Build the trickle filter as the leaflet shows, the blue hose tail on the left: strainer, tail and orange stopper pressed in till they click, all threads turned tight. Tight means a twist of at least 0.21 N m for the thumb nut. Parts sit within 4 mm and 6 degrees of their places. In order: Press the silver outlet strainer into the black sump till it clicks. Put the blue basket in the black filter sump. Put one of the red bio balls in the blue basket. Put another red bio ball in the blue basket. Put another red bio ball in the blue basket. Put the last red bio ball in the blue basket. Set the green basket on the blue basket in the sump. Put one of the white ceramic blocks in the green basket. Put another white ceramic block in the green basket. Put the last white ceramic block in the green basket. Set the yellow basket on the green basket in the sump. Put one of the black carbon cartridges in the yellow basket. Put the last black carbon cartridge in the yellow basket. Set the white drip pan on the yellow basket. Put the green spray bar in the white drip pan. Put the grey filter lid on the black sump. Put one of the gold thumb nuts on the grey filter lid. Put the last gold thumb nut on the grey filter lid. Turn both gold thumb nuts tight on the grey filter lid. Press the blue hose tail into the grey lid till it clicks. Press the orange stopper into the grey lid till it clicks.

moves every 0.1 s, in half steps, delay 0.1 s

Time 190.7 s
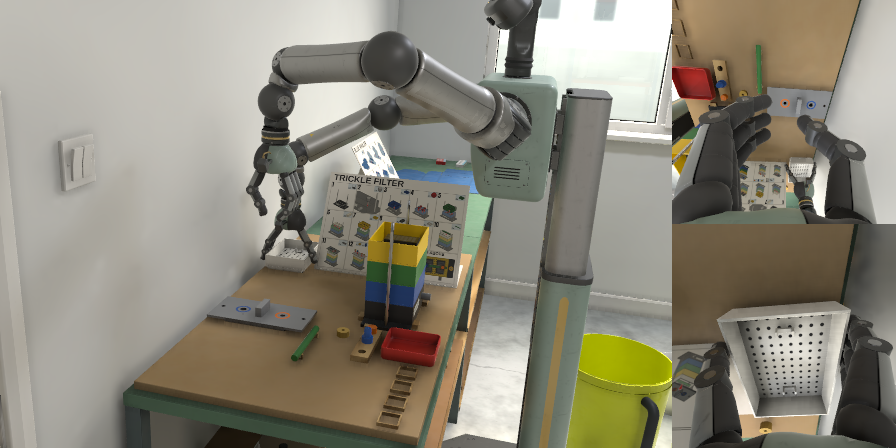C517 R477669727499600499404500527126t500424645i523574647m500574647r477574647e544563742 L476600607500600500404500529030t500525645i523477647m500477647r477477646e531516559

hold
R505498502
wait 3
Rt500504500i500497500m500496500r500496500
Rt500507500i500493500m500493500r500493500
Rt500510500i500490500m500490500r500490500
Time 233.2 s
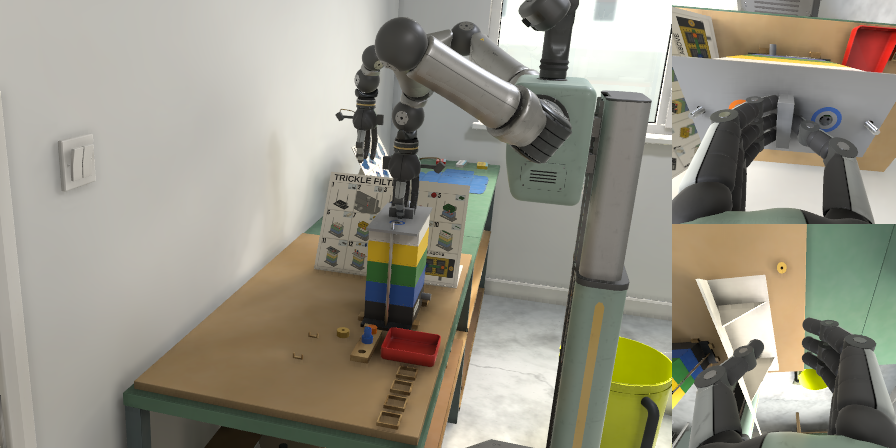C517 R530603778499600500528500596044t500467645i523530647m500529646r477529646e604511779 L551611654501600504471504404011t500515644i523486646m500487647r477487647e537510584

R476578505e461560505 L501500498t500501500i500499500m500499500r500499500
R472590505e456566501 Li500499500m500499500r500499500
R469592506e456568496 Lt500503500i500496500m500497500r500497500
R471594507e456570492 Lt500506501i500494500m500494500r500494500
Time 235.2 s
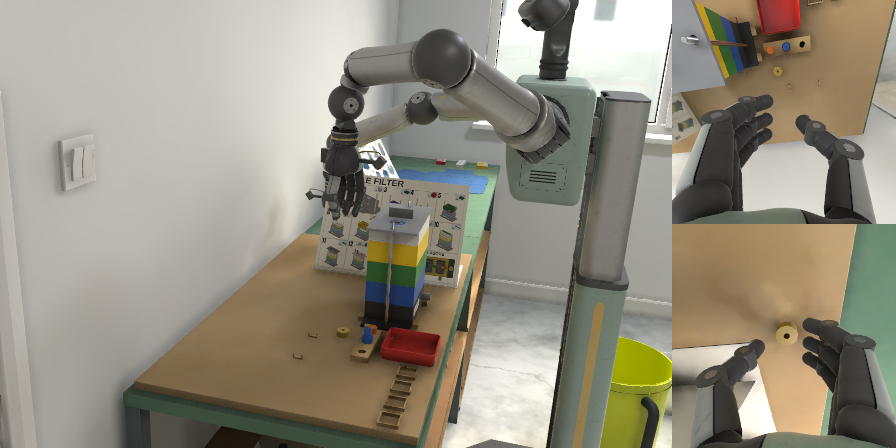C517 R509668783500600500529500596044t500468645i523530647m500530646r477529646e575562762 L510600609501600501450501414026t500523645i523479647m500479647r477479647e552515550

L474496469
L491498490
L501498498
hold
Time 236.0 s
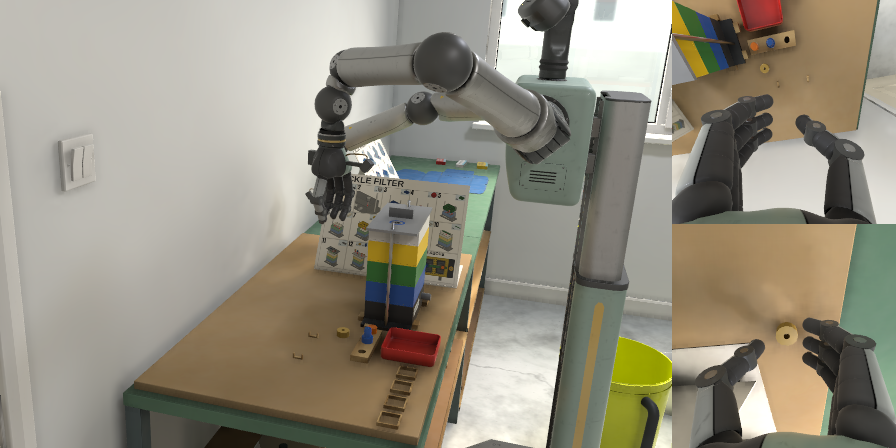C517 R509668783500600500529500596044t500468645i523530647m500530646r477529646e575562762 L506600605500600500448500414026t500523645i523479647m500479647r477479647e553516549

hold
hold
L502498501
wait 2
R505506502
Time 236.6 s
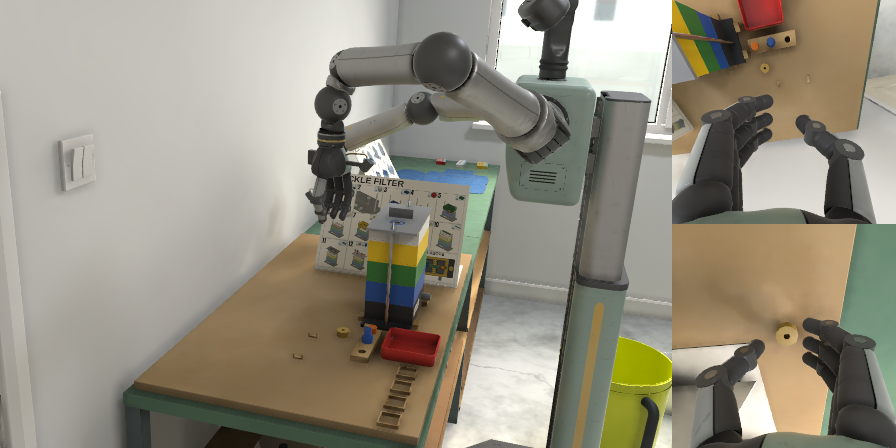C517 R509668783500600500529500596044t500468645i523530647m500530646r477529646e575562762 L506600605500600500448500414026t500523645i523479647m500479647r477479647e552515549

R507518503499498502500
R505526502
R504526502
R503518499
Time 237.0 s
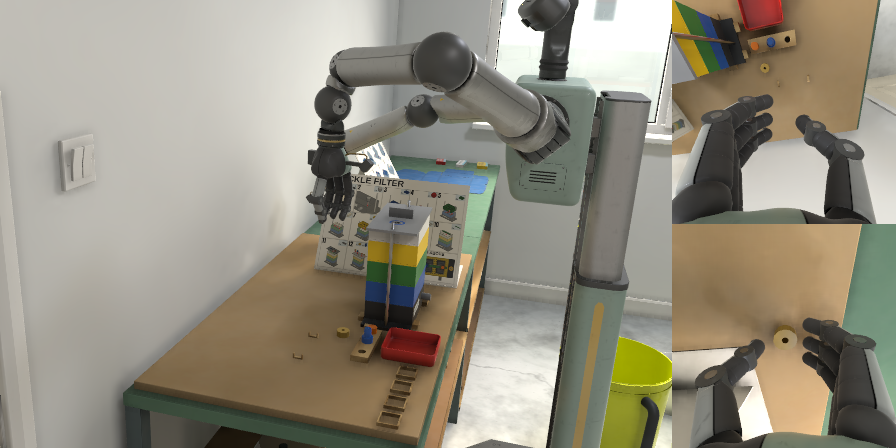C517 R509672784500600499528501596044t500468645i523530647m500530646r477529646e574566761 L506600605500600500448500414026t500523645i523479647m500479647r477479647e552515549

hold
R505500498
hold
Ri500499499
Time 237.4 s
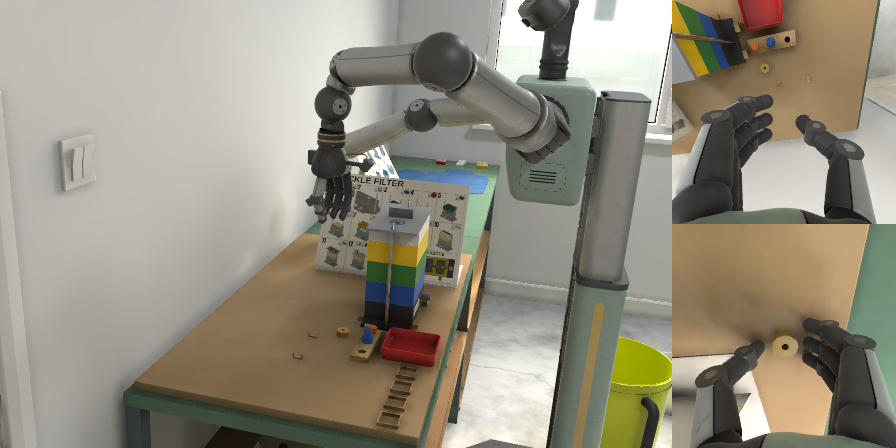C517 R509674784499600500528501596044t500468645i523530647m500530646r477529646e574567760 L506600605500600500448500414026t500523645i523479647m500479647r477479647e552515549

Rt500504500i500495500m500496500r500496500
Rt500507500m500495500r500495500
Rt500510500i500495500
Rt500505500i500494500m500495500r500495500
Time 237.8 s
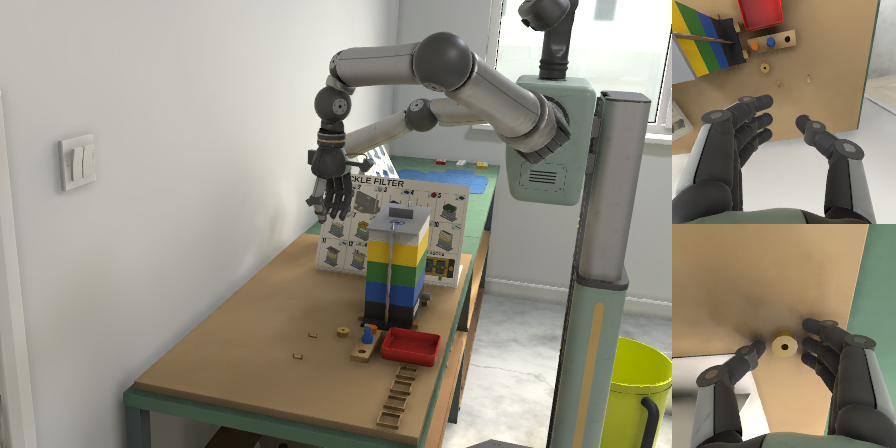C517 R509674784499600500528500596037t500472645i523529647m500527646r477526646e574566760 L506600605500600500448500414026t500523645i523479647m500479647r477479647e552515549

Rt500505500m500495500r500495500
Ri500494499m500495500
Ri500494499m500497500
Ri500498499m500499500
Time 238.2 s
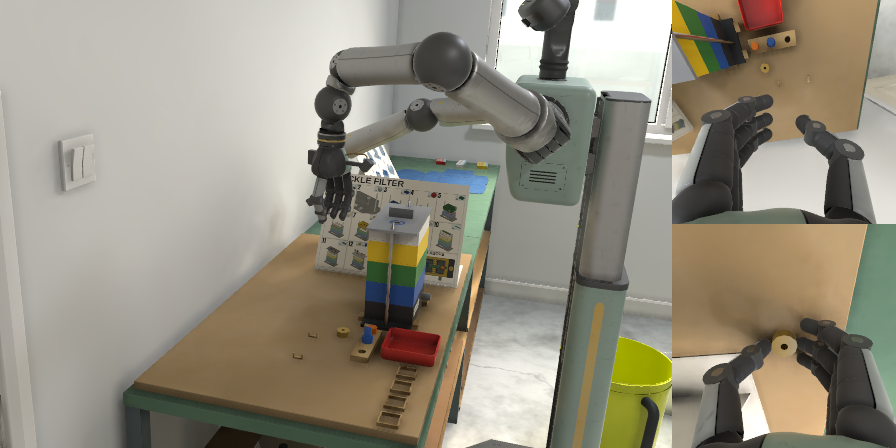C517 R509674784499600500528500596027t500477645i523525647m500522647r477521646e574566760 L506600605500600500448500414026t500523645i523479647m500479647r477479647e552515549

Rt500512496i500495498m500494498r500494498
Rt500521491i500490497m500489496r500490496
R504490500m500488496r500490497
R504474500t500515494
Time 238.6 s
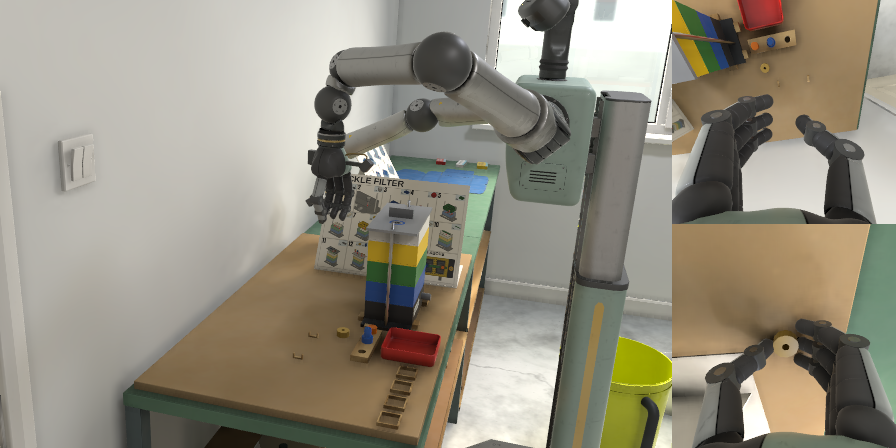C517 R509674784499600499528501596024t500482643i523520645m500523646r477516645e574567760 L506600605500600500448500414026t500523645i523479647m500479647r477479647e552515549

R504446502t500508498i500498500m500486497r500499501
R504420500t500502500i500502501m500487497r500502501
R504404500t500499501i500504502m500489498r500504502
R504400500t500498501i500505502m500490498r500505502
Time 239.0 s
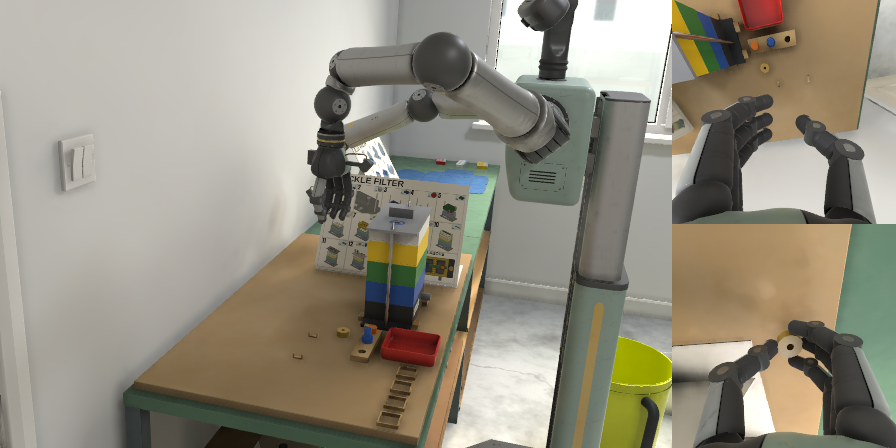C517 R509661784499600499528501596024t500484643i523515644m500525647r477512644e577554767 L506600605500600500448500414026t500523645i523479647m500479647r477479647e552515549

R503398499t500498501i500505502m500492498r500505502
R503396497i500504501m500494498r500504501
R508398491t500499500
R513402486i500502500m500496499r500502500
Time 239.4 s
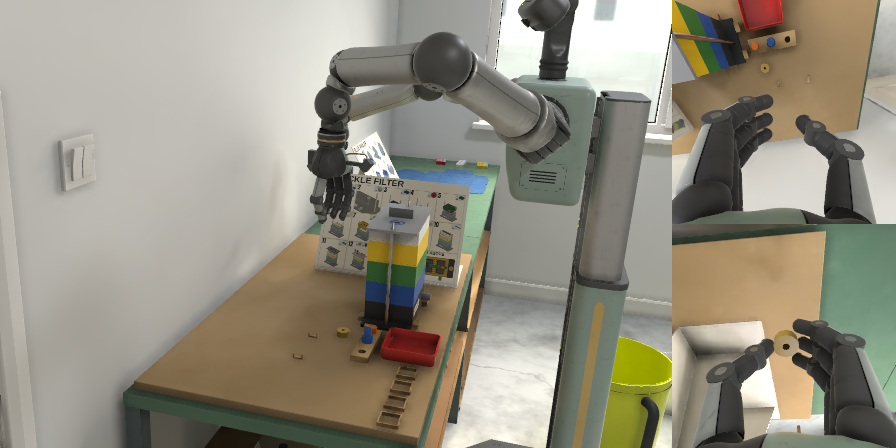C517 R509642784499600500528501596025t500480645i523519646m500523647r477517646e580543770 L506600605500600500448500414026t500523645i523479647m500479647r477479647e552515549

R519404478
R523406467t500501500
R529414458t500502499m500496499
R532416451t500504499i500499500m500495499r500499500
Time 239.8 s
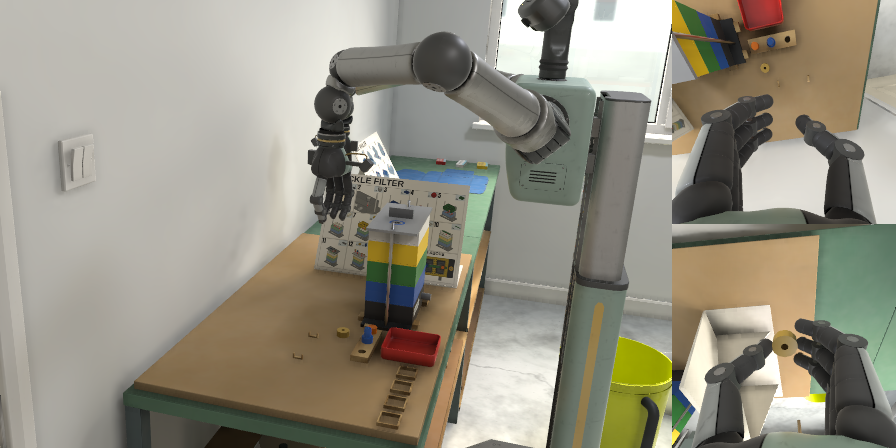C517 R512621779499600500528501596026t500478645i523521646m500522647r477518646e586529773 L506600605500600500448500414026t500523645i523479647m500479647r477479647e552515549

R536422448t500505499e530446502
R537428446e528446497
R530444456t500504499m500496499e520460494
R519464471t500502499e510474491
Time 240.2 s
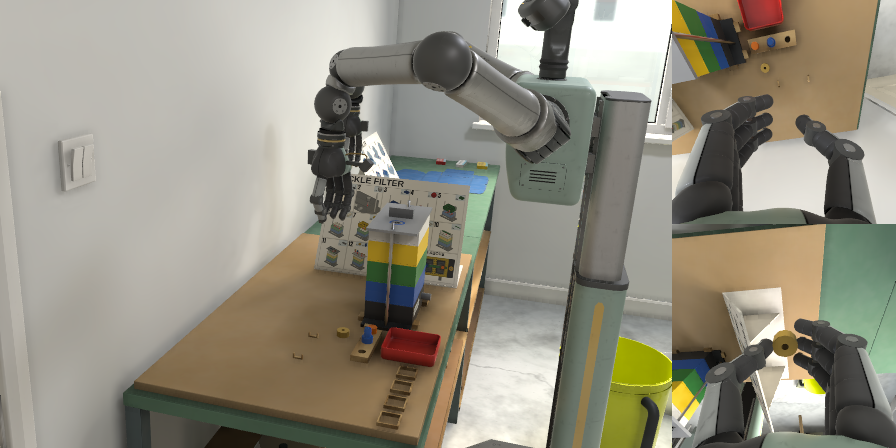C517 R519604768499600500528501596025t500479645i523520646m500522647r477518646e594517774 L506600605500600500448500414026t500523645i523479647m500479647r477479647e552515549

R510480487t500501500i500501500m500496499r500501500e503484493
Re498494495
Rt500501500m500497499
R503500499i500501500
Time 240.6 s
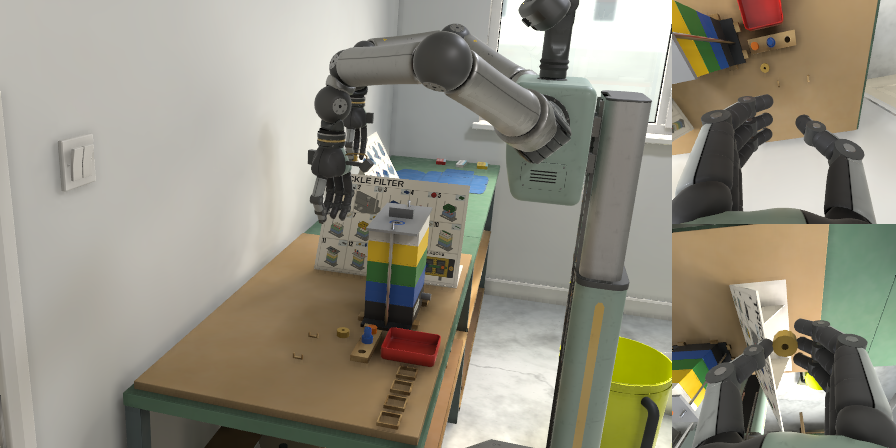C517 R522599764499600499528501596026t500479645i523521646m500522647r477518646e596513774 L506600605500600500448500414026t500523645i523479647m500479647r477479647e552515549

hold
B499506500
B495519500
Rt500501500 B492534500
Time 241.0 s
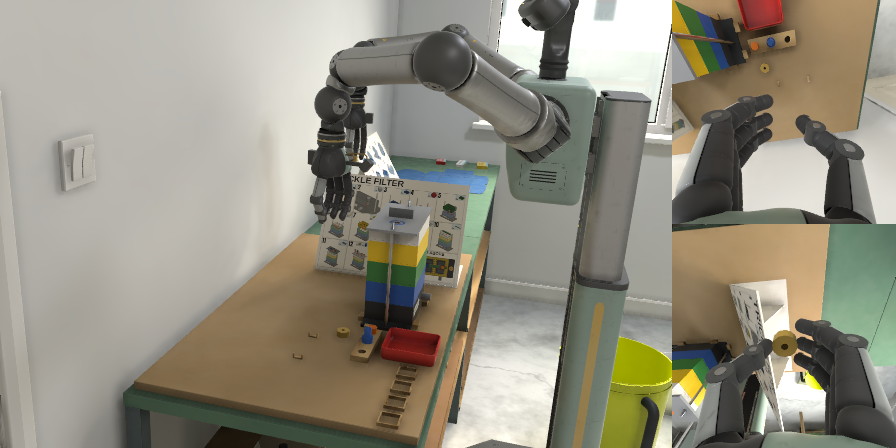C517 R522599763500600499528501596026t500478645i523522646m500522647r477518646e595513773 L506600605500600500448500414026t500523645i523479647m500479647r477479647e552515549

R502492486502500501500m500498500 B489544501
B489546502
Rr500501500 B490541501
B493528500
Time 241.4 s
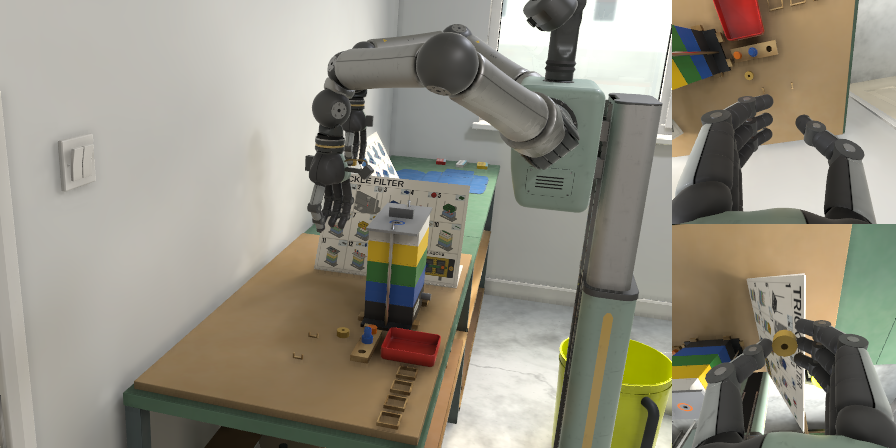C517 R520598741499600500528500596026t500478645i523522646m500522647r477518646e594513751 L505600583500600500449500414026t500523645i523479647m500479647r477479647e551515526

L503496514497502501500
hold
hold
hold
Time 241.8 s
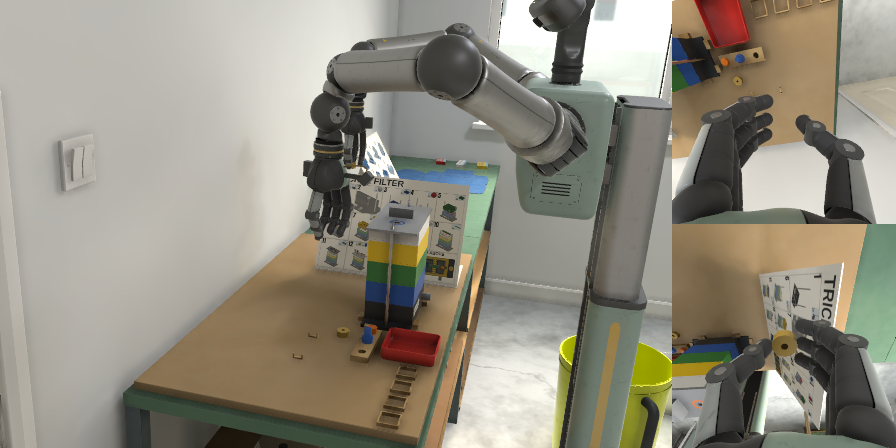C517 R520599739499600499528501596026t500478645i523522646m500522647r477519646e594513749 L505600580500600499448499415026t500523645i523479647m500479647r477479647e551515525

hold
R502492486
hold
hold
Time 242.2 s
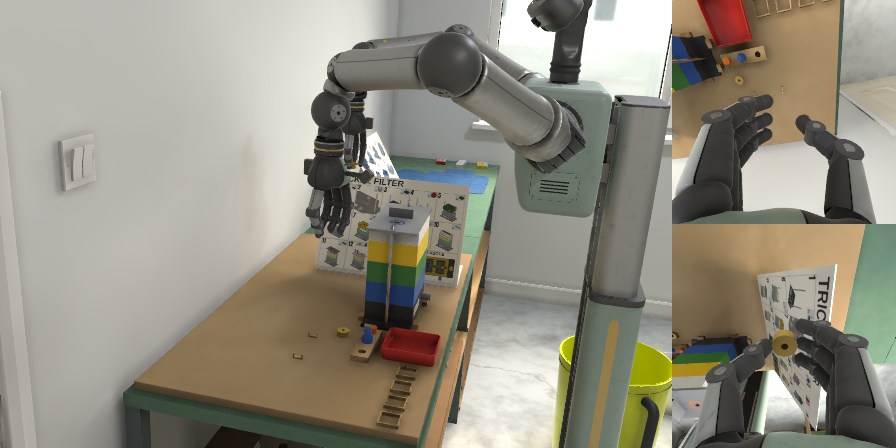C517 R520599738499600500528501596026t500478645i523522646m500522647r477519646e594513748 L505600579500600500448500415026t500523645i523479647m500479647r477479647e551515524

hold
hold
R512498488
R523494467
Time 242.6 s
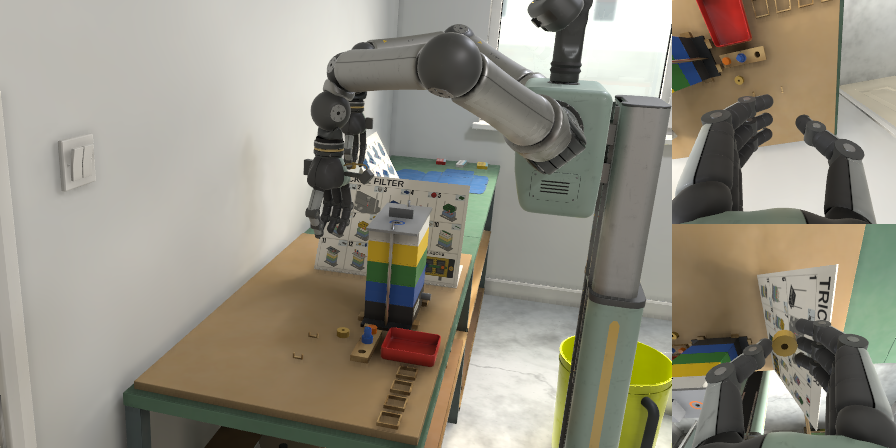C517 R520599739499600499528501596026t500478645i523522646m500522647r477519646e594513748 L504600580500600500448499415026t500523645i523479647m500479647r477479647e551515524

R538492442e516484503
R552492425e520474500
R559492414e518478499
R561492411
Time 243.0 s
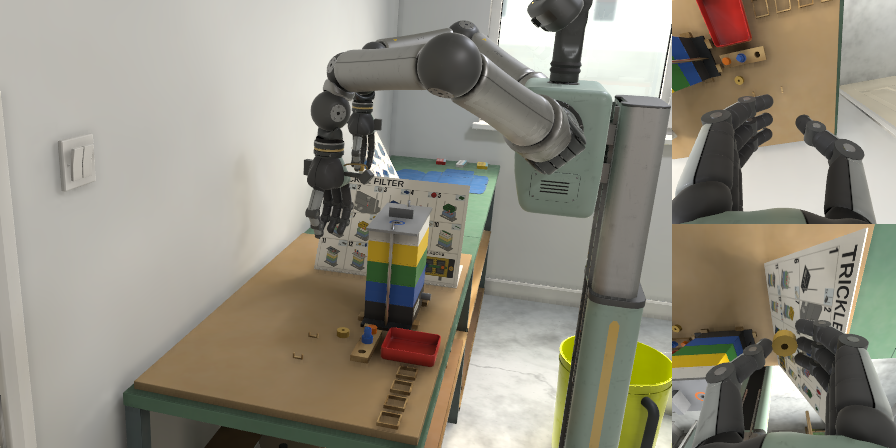C517 R527598727499600500528501596026t500478645i523522646m500522647r477519646e598509750 L505600579500600500448499415026t500523645i523479647m500479647r477479647e551515524

R560492413
R560492413
R561492411e499476482
R560492413500502500500e498466471
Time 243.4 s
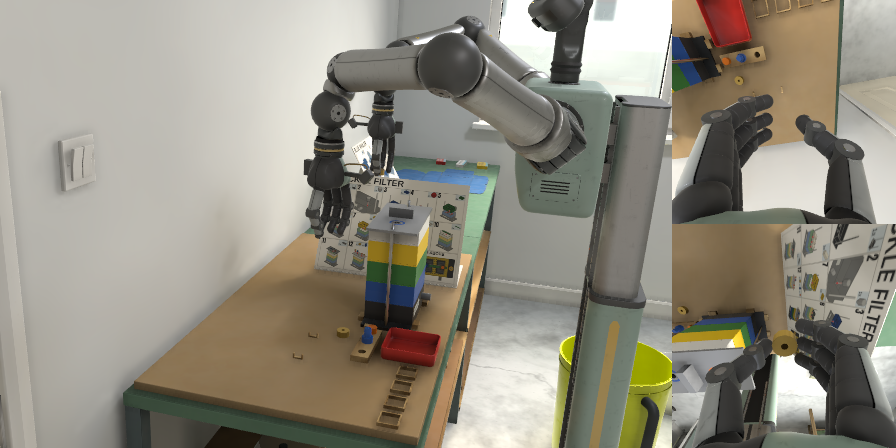C517 R542597705499600500528500596026t500478645i523522646m500522647r477519646e601505748 L505600579500600500448499415026t500523645i523479647m500479647r477479647e551515524

R560492413e491474470
R561494411e484484471
R556504417e475492472
R550518426e469498471
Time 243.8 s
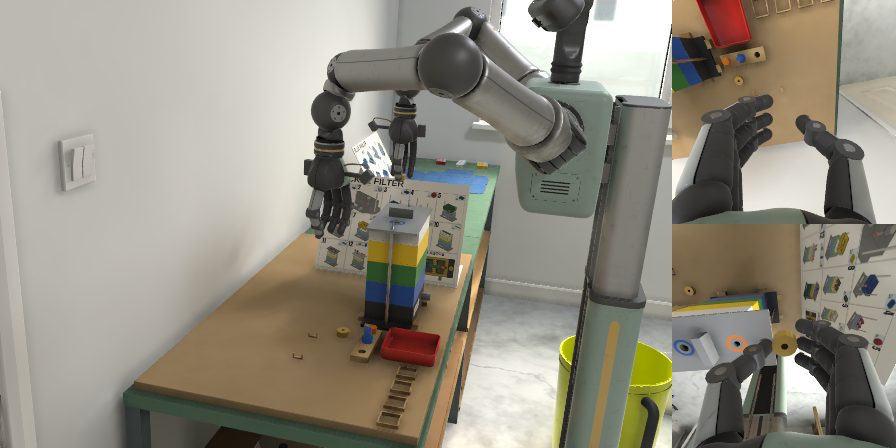C517 R553595688499600501529500596026t500478645i523522646m500522647r477519646e600501744 L505600579500600500448500415026t500523645i523479647m500479647r477479647e551515524

R533528455
R513530486
R504520502
R503508503
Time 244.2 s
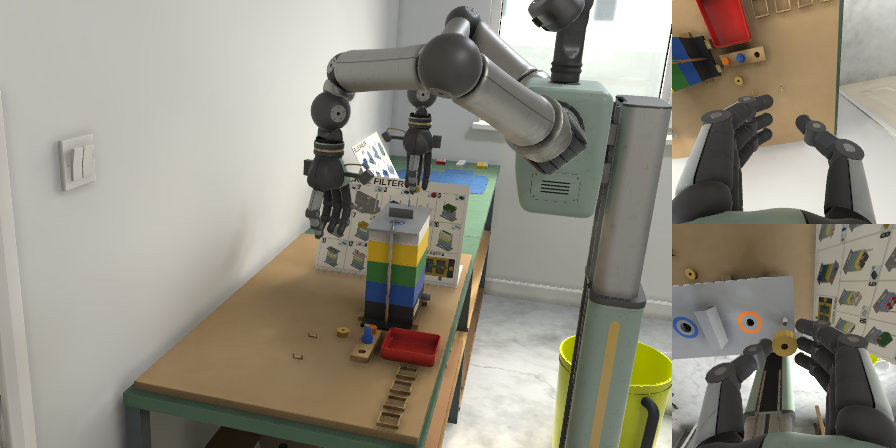C517 R559601678499600500529500596026t500478645i523522646m500522647r477519646e594502739 L504600579500600500448500415026t500523645i523479647m500479647r477479647e551515524

hold
hold
R494506504498500499500 Lt500501500i500499500m500498500r500498500
R486514507 Lt500505500i500495500m500495500r500495500
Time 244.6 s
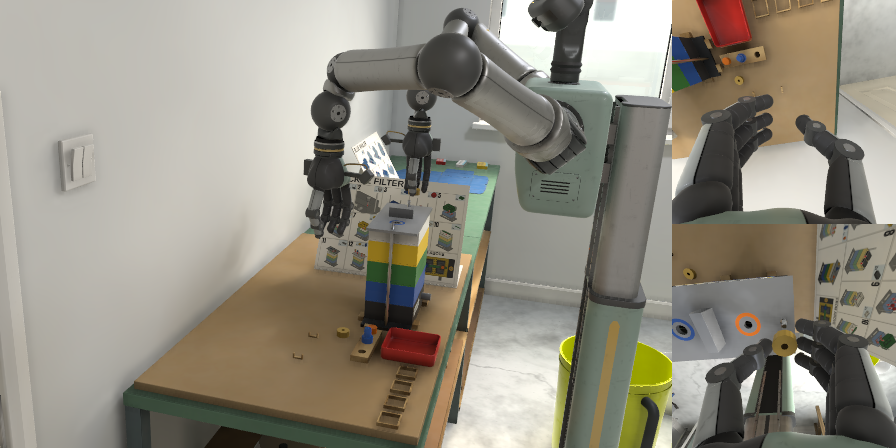C517 R559602678500600500529500596026t500478645i523522646m500522647r477519646e593503740 L505600579500600500448499415026t500523645i523479647m500479647r477479647e551515524

R488518508498500499500 Lt500508500i500492500m500492500r500492500
R497516503 Lt500508500i500492500m500493500r500492500
R502510501
R502506501
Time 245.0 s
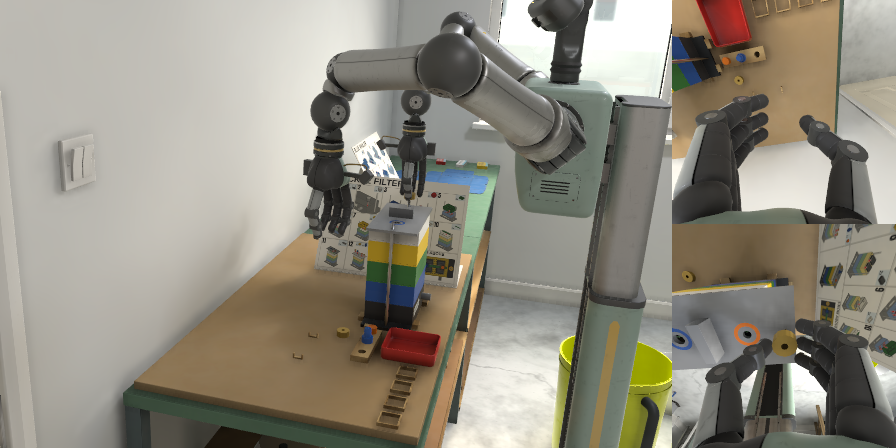C517 R557606679501600499529501596026t500478645i523522646m500522647r477519646e591505740 L504600579500600500448500415040t500530645i523472647m500472647r477472647e551515524

R502508501
R504510502
R504514502
R502516501500502500500
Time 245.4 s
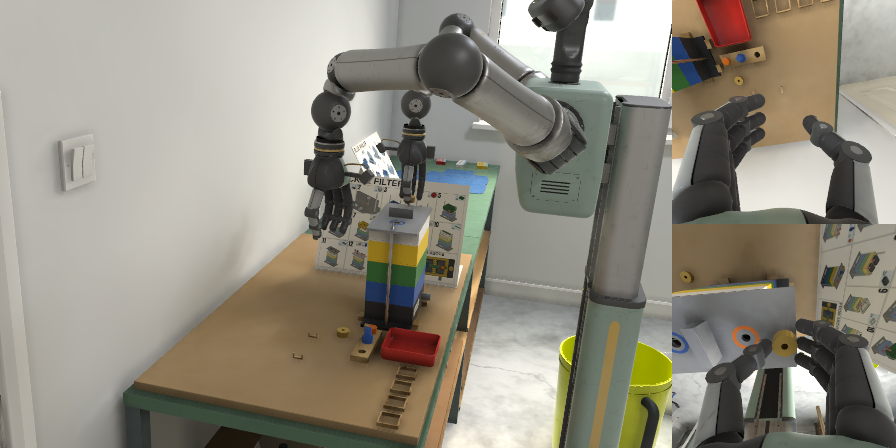C517 R557608679500600499529501596026t500478645i523522646m500522647r477519646e591506740 L505600579500600500448500415043t500532645i523470647m500471647r477470647e551515524

R502510501500510500500
R502500501500526500500
R504498500500560500500
R504498500500590500500e498508504
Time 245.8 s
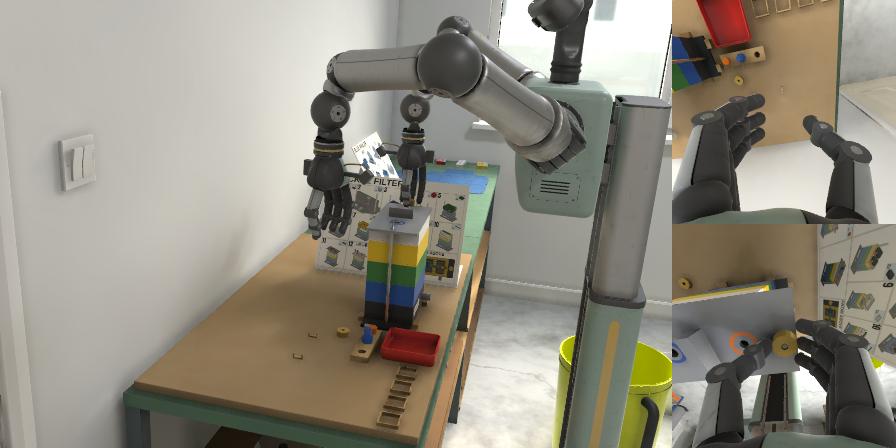C517 R557610679500600499538501593026t500478645i523522646m500522647r477519646e589508740 L504600579500600500448500415043t500532645i523470647m500471647r477470647e551515524

R502500501499604502500
R502498501499606502500
R502498501500606500500e494510504
R501500503500600500500
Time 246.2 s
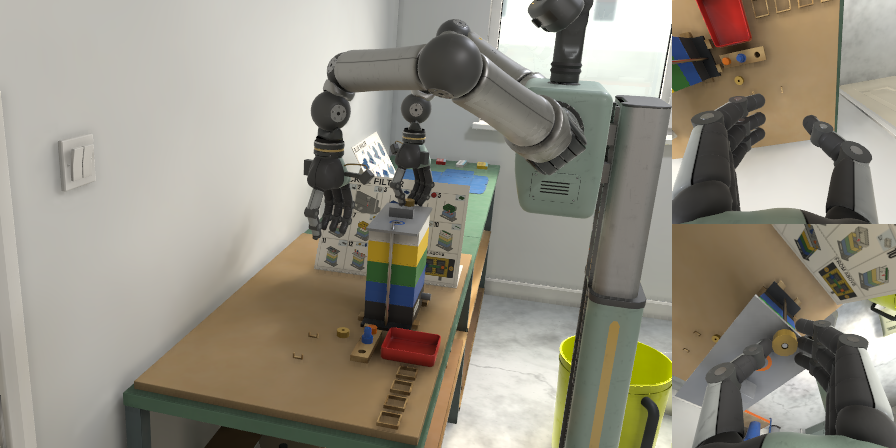C517 R557610679499600498590501544027t500478645i523522646m500522647r477519646e589510742 L505600579500600500448500415043t500532645i523470647m500471647r477470647e551515524

R501500503500578500500
R504498502500552500500
R504498502500526500500
hold
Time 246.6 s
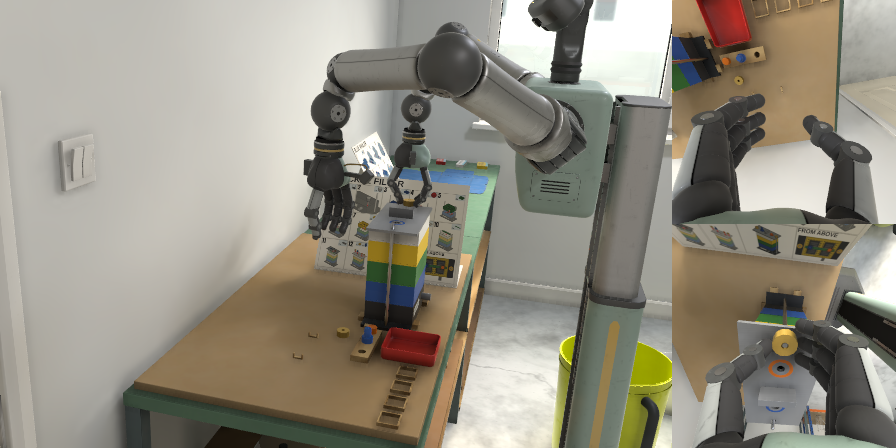C517 R557610679499600499599501484027t500478646i523522646m500523647r477519646e588512742 L504600579500600500448500415043t500532645i523470647m500471647r477470647e551515524

hold
R502500501500500500500
hold
hold
L504498500
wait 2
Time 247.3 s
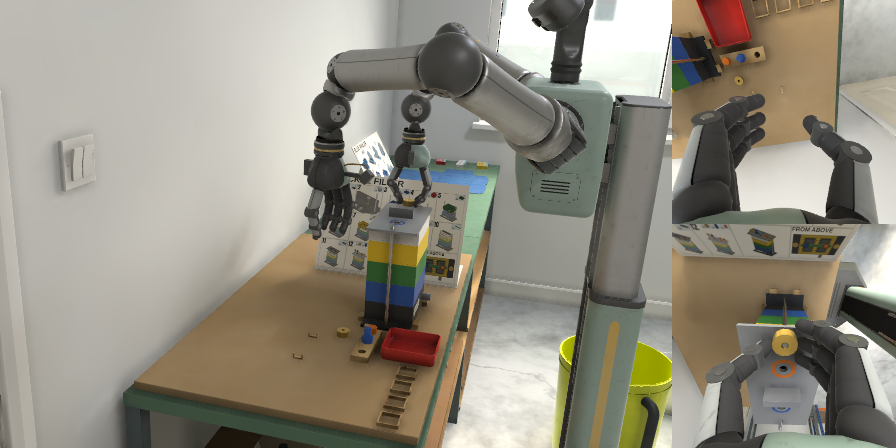C517 R557610679499600499599501483027t500478646i523522646m500523647r477519646e588512742 L505600579500600500448500415043t500532645i523470647m500471647r477470647e551515524

hold
L504512511
L508530521
L513556534
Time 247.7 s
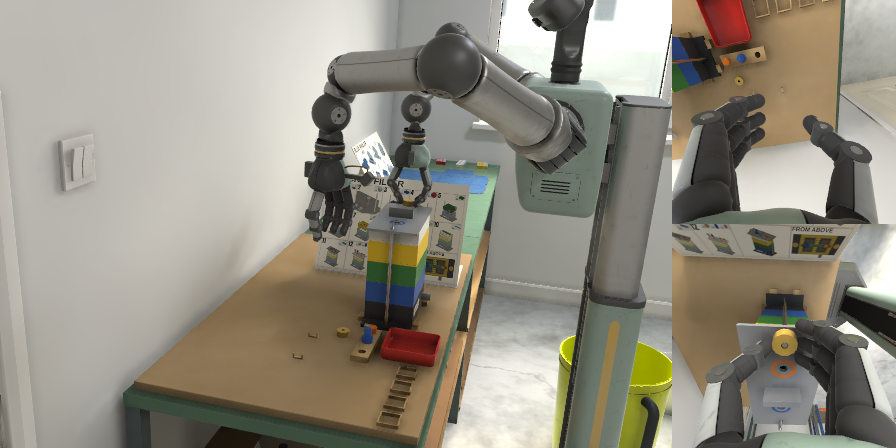C517 R557610679499600499599501483027t500478646i523522646m500523647r477519646e588512742 L505602580500600500448500415043t500532645i523470647m500471647r477470647e551515524

L518574545
L519588552
L520592554e458526547
L520590554e457540544
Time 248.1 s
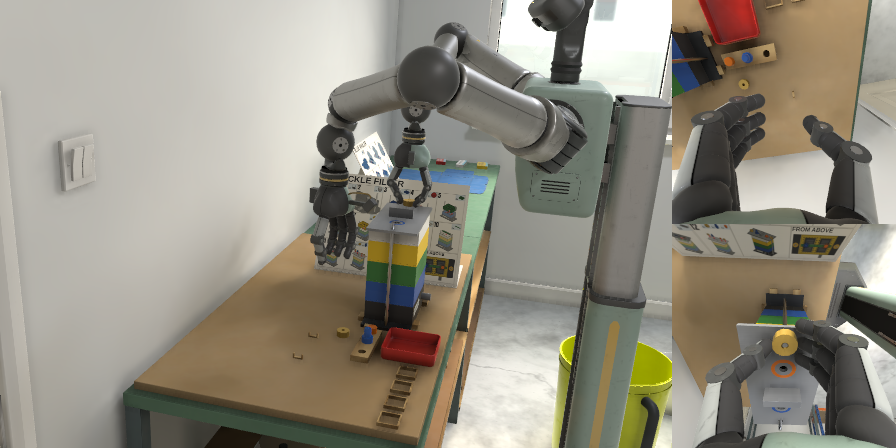C517 R556610679499600499599501483027t500478645i523522646m500523647r477519646e588512742 L508619590500600499448499415043t500532645i523470647m500471647r477470647e544521530

R504498502 L520590554e456558542
L521592553
L519590552
L518590554
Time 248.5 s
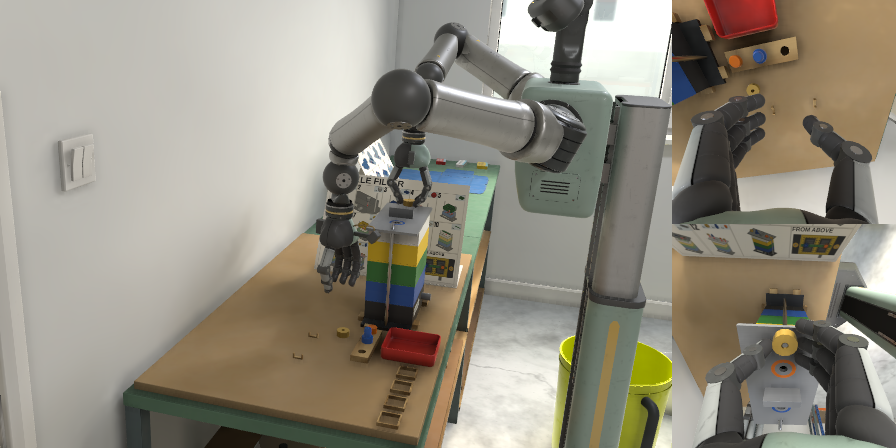C517 R557610679499600499599501483027t500478645i523522646m500523647r477519646e588512742 L512642603500600499448499415043t500532645i523470647m500471647r477470647e532533543

L520590554
L521590553e473574556
L518584549
L513564534
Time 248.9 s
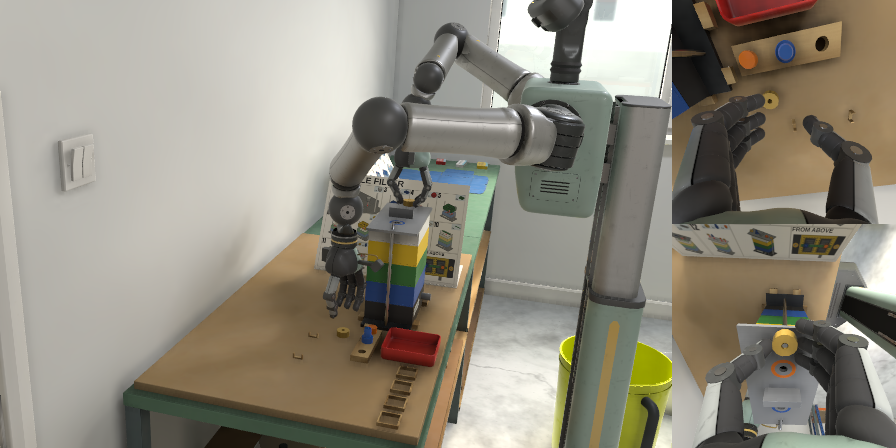C517 R557610679499600499599501483027t500478645i523522646m500523647r477519646e588512742 L516660613500600499448500415043t500532645i523470647m500471647r477470647e528544552

L509540524
L508518512
hold
hold
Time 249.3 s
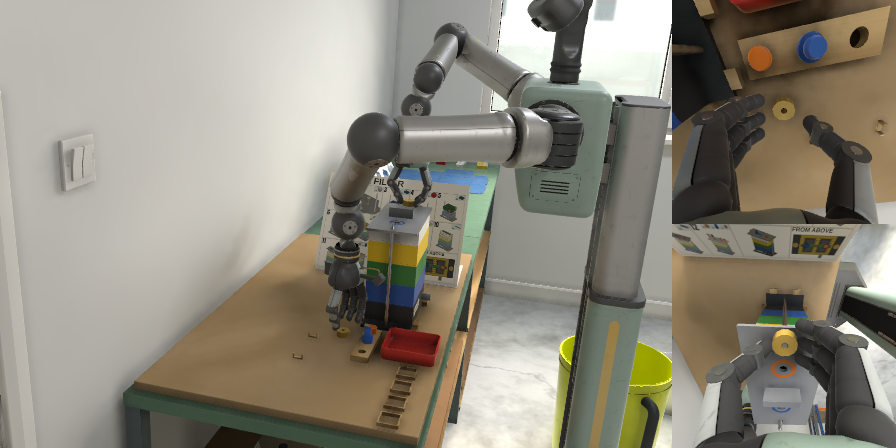C517 R557610679499600499599501483027t500478645i523522646m500523647r477519646e588512742 L517667618500600500448500415043t500532645i523470647m500471647r477470647e526552559

hold
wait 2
L500498500
hold
hold
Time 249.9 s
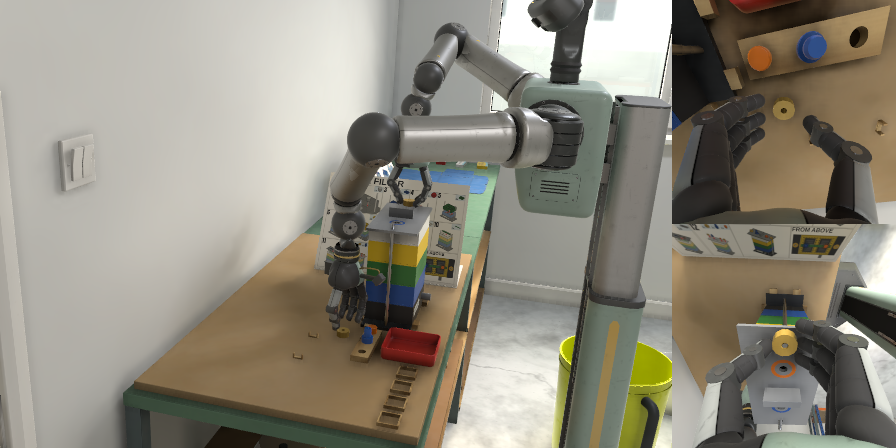C517 R557610679499600499599501483027t500478646i523522646m500523647r477519646e588512742 L517667618500600500448500415043t500532645i523470647m500471647r477470647e526552559

hold
L502510496503500499500
L502524495
L502530495
L503528497
